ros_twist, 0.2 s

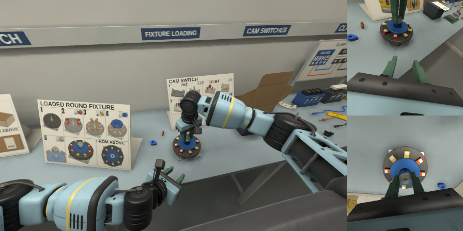R 508 -169 89, -1 0 -100, -31 95 0, 31. L 355 -78 76, 56 -60 -57, -73 -68 0, 42. Base. Head -12 40. Camera 122 -18 573, 75 -16 -64, -21 -98 0

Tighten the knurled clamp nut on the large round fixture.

right_twist: {linear: {x: 0.000, y: 0.000, z: 0.000}, angular: {x: -0.01, y: -0.03, z: -2.07}}
right_gripper: {position: 0.001}
left_twist: {linear: {x: 0.000, y: 0.000, z: 0.000}, angular: {x: 0.00, y: 0.00, z: 0.00}}
left_gripper: {position: 0.042}
cmd_vel: {linear: {x: 0.000, y: 0.000}, angular: {z: 0.00}}
head: {pan: 0.00, tilt: 0.00}
